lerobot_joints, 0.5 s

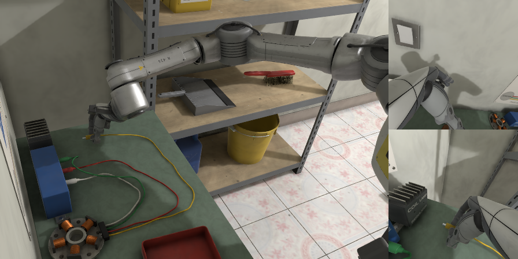R joints 60 56 -62 68 -140 73 -64, 771 -443 37, 34 8 -94, 21 -98 0, 0, tips 18 40 122, 19 61 123, 7 49 66, -11 46 59. L joints 33 52 -4 137 48 -91 99, 607 259 341, 36 -65 -67, -86 -50 3, 104, tips 9 10 133, 25 -112 135, 6 -113 135, -11 -113 131. Torso joints 656. Camera 697 415 768, -20 -75 -63, -98 18 10
{"right_j1.pos": 59.7, "right_j2.pos": 56.4, "right_j3.pos": -61.8, "right_j4.pos": 67.6, "right_j5.pos": -140.1, "right_j6.pos": 73.1, "right_j7.pos": -64.2, "right_grip.pos": 0, "right_thumb_x.pos": 17.9, "right_thumb_y.pos": 39.9, "right_thumb_z.pos": 122.0, "right_index_x.pos": 18.9, "right_index_y.pos": 61.4, "right_index_z.pos": 123.4, "right_middle_x.pos": 7.0, "right_middle_y.pos": 48.8, "right_middle_z.pos": 66.3, "right_ring_x.pos": -10.9, "right_ring_y.pos": 46.2, "right_ring_z.pos": 59.3, "left_j1.pos": 33.0, "left_j2.pos": 51.7, "left_j3.pos": -4.1, "left_j4.pos": 136.8, "left_j5.pos": 47.8, "left_j6.pos": -90.7, "left_j7.pos": 99.4, "left_grip.pos": 100, "left_thumb_x.pos": 8.8, "left_thumb_y.pos": 9.9, "left_thumb_z.pos": 133.1, "left_index_x.pos": 24.9, "left_index_y.pos": -112.5, "left_index_z.pos": 134.8, "left_middle_x.pos": 6.5, "left_middle_y.pos": -112.5, "left_middle_z.pos": 135.3, "left_ring_x.pos": -11.4, "left_ring_y.pos": -113.3, "left_ring_z.pos": 131.3, "t1.pos": 655.5}

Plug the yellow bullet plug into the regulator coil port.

{"right_j1.pos": 63.6, "right_j2.pos": 49.1, "right_j3.pos": -61.3, "right_j4.pos": 52.7, "right_j5.pos": -140.0, "right_j6.pos": 67.9, "right_j7.pos": -71.6, "right_grip.pos": 0, "right_thumb_x.pos": 21.4, "right_thumb_y.pos": 67.1, "right_thumb_z.pos": 108.1, "right_index_x.pos": 24.7, "right_index_y.pos": 36.6, "right_index_z.pos": 106.1, "right_middle_x.pos": 7.0, "right_middle_y.pos": 49.3, "right_middle_z.pos": 67.2, "right_ring_x.pos": -10.9, "right_ring_y.pos": 47.1, "right_ring_z.pos": 59.4, "left_j1.pos": 32.9, "left_j2.pos": 51.8, "left_j3.pos": -4.0, "left_j4.pos": 136.9, "left_j5.pos": 47.9, "left_j6.pos": -90.7, "left_j7.pos": 99.4, "left_grip.pos": 100, "left_thumb_x.pos": 8.8, "left_thumb_y.pos": 9.9, "left_thumb_z.pos": 133.1, "left_index_x.pos": 24.9, "left_index_y.pos": -112.5, "left_index_z.pos": 134.8, "left_middle_x.pos": 6.5, "left_middle_y.pos": -112.5, "left_middle_z.pos": 135.3, "left_ring_x.pos": -11.4, "left_ring_y.pos": -113.3, "left_ring_z.pos": 131.3, "t1.pos": 655.5}
